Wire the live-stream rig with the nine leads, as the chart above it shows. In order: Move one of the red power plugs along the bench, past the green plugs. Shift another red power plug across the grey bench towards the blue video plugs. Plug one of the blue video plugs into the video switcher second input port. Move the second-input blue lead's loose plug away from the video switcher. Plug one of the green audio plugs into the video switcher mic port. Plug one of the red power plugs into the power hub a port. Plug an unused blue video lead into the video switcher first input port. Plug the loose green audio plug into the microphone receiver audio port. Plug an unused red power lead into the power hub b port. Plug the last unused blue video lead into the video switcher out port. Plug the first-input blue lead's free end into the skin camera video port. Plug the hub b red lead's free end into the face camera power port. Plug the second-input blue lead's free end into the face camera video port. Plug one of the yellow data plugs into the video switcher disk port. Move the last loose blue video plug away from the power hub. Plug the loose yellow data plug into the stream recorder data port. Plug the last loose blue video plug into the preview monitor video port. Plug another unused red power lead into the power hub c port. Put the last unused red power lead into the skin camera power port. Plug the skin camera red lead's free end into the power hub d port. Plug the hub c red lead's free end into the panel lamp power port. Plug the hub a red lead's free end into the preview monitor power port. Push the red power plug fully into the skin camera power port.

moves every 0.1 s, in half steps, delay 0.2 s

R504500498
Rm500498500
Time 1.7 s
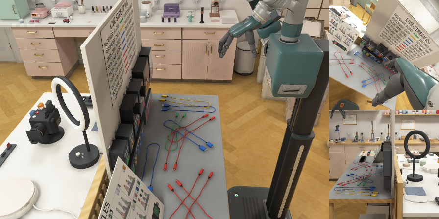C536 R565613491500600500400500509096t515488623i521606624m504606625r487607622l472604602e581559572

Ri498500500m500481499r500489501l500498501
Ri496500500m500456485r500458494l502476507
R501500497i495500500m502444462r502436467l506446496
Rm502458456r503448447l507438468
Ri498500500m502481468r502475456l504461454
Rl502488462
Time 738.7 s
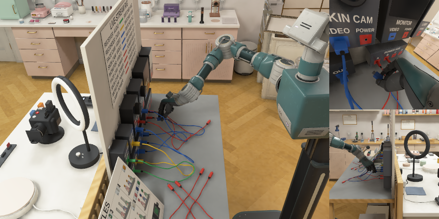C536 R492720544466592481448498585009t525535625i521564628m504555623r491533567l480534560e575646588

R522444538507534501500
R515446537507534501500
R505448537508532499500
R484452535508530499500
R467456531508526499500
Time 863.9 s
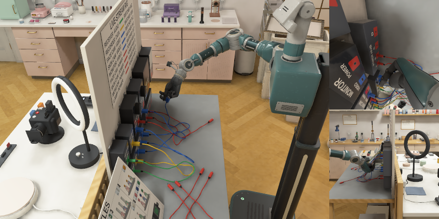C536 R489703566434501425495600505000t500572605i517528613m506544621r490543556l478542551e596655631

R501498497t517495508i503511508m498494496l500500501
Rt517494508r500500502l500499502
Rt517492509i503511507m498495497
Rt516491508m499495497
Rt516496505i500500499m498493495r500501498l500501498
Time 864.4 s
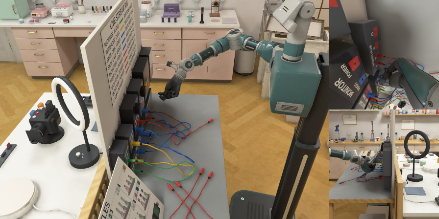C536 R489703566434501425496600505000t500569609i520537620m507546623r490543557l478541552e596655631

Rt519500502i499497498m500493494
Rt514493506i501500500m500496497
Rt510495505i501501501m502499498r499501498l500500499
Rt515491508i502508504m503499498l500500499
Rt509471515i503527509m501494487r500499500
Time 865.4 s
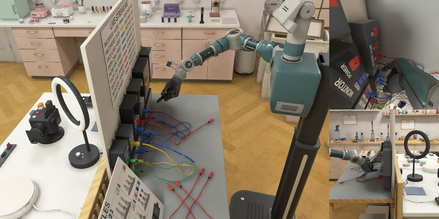C536 R489703566434501425496600505038t500512626i520589628m509541586r490541560l478541552e596655631

Rt508489498i498505498m501500498
Rt507496499m500500499l500500502
Rt503499500m500500499l500500502
Rm499499500
R503498497502500499500t501510502i500497501m498498499l500499502
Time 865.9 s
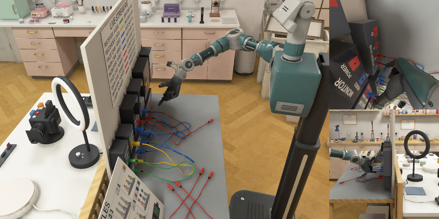C536 R489703566434501425496600505073t513486622i515603625m509546575r490540566l479540558e596655631

R507500495508500499500t501516502i500491501
R513502490514500498500t501517502i500488501
R519502488524500496500t501513501i500491500
R525504487531500496500t501513500m499499500
R528504488534500494500t501513500i500494499
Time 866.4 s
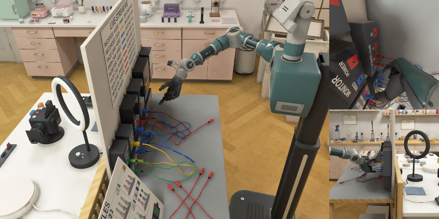C536 R490704566434505425496599510054t514500624i515594627m507544574r490541566l478539560e595651631

R527504487534500492500t500512500i500491500
R524504486534500492500t500510500i500490500e479446481
R524506486534502494500t500509500i500490500
R524504486534502494500t500508500i500489500
R524504484534500494500t500508500i500488500
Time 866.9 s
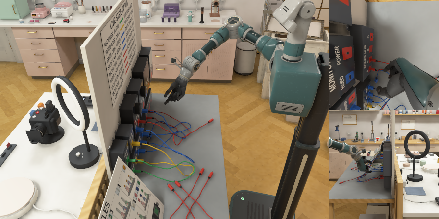C536 R497706563435532431502591541027t515519625i515581626m506543574r490541566l478539560e591636627

R522504484534500494500t500502500i500487500
R519506483534500494500t500504500i500493500
R516504482535500496500t500502499i500497499
R516504482535500496500t500508498i500493498m500500499r500500499l501501499e465496469
R515504483535502496500t500500499i500498500m500500501r500500501l501500500e465498467
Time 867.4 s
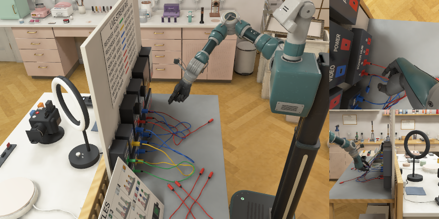C536 R503709560437555445506573568012t515527625i515565626m506543574r490541566l478539560e584628620

R514506481533502497500t500503499i500494499m500500499r500500499l501500499
R511506480534500499500t501507499i501491498m500500497r500500497l500500497
R509506481534500499500t501512497i502487496r500500497l501500497
R509506479534500499500t500497501i499505501m500500502r500500501l500500501
R509506479536502498500t499493502m500500502r500500502l500500502
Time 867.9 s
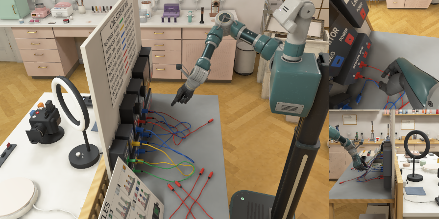C536 R506711557438570464507551586003t515533623i516558624m506543573r490541565l479539559e574625610

R507506480536502498500m500500502r500500502l500500502
R507508480534500499500m500500501r500500501e462510440
R507508480534500499500e465526447
R508508482533502497500e468538455
R504506483527502497500e475538467
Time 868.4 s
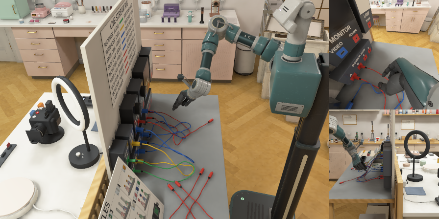C536 R508713553439579490508518598008t515530624i515563625m506543574r490540565l479539559e563624593

R504504488520500500500e484526476
R503502492511500500500
hold
R501500497500500500500
R502500499
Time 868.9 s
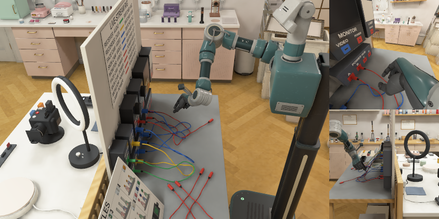C536 R508715551440580505509500600008t515530624i515563625m506543574r490540566l479539559e557631584

R504500500t500502500i500499500
R524506510500496500500t501505499i501496499m500500499e509520531
R544512523500492500500t500502500i500499500m500501500e516526550
R565518536500490500500t500504499i500496499m500500499e522516554
R573520541501488502500t500499501i500501501m500500501
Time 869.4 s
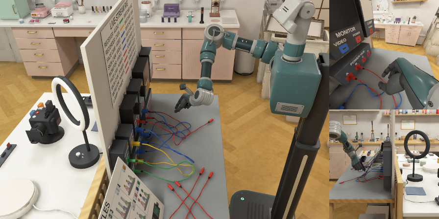C536 R511716552440580504507500600004t515533624i516561625m506543574r490540566l479539559e558633587

R573520539501488502500t500504499i500497499m500500499
R566518533500488500500t500498501i500502501m500500501
R555516527500490500500t500499500
R543512521500494500500
R526506511
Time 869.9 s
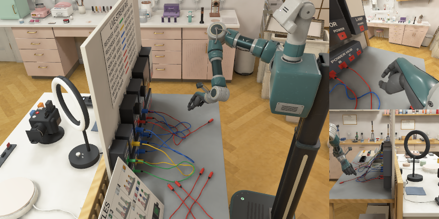C536 R528721562440580498497500600002t515535624i516559625m506544574r490540566l479539559e564635600

R510502502502498499500
hold
hold
R486496488499490498500t500497500i499502499
R471496477500478496500t500496500i499504499
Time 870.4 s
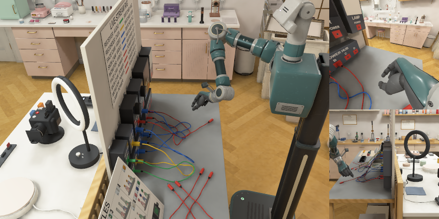C536 R534722565440580496493500600005t515533624i516561626m506543575r490540566l479539559e566635603

R459496469502470495500
R453496465501466493500
R450494462501462493500
R450494462503462492500e508496514
R450494462504462494500e507502512
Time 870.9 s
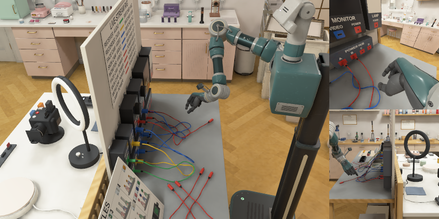C536 R524722558446583483470500596010t515529624i515565625m506544575r490540566l479539559e566631602

R448494463504462494500e507506512
R447494461504462494500e506508510
R446494459504462494500e501502502
R439500458504462494500e494512496
R429504454505462496500e486524488
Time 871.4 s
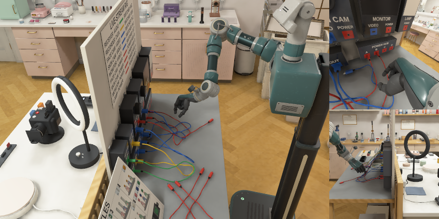C536 R511721548460586470439500579010t515529624i515565625m506544575r490540566l479539559e568631604

R419514451503466497500
R412518450501470497500
R416526455502476499500
R428532463500484500500e475552465
R448534474500492500500e483568479
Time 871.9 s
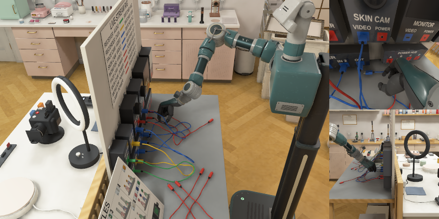C536 R490724535474589462417500556010t515529624i515565625m506544575r490540566l479539559e563635598

R465530484e492562490
R483516490e495538493
R495506493501500502500
R501500497
R502500499
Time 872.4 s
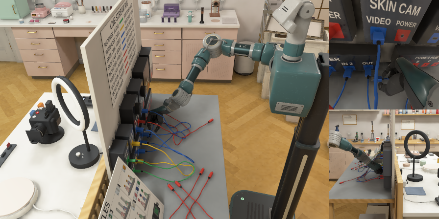C536 R479730530476589461414500551010t515529624i515565625m506544575r490540566l479539559e559647592

hold
hold
R500500494508496503500t500498500i500501500
R496500491518494506500
R495502489522492506500t500499500
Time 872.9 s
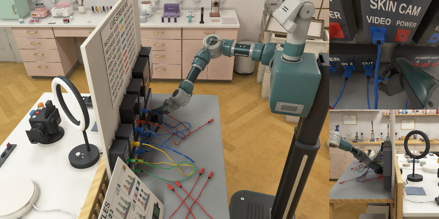C536 R479730530476589461414499551010t515529624i515565625m506544575r490540566l479539559e559648592

R495502489523492508500
R496502491521494509500
R496502491521494509500
R496502491521494509500
R495502489519494509500
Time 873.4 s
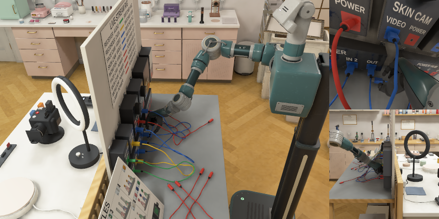C536 R478731529472593477411484544012t515527624i515566625m506544575r490540566l479539559e556647586

R496512491511498506500
R497522493505500502500e502542499
R498524496e504542505
R500520500500500500500e503522501
R501512497
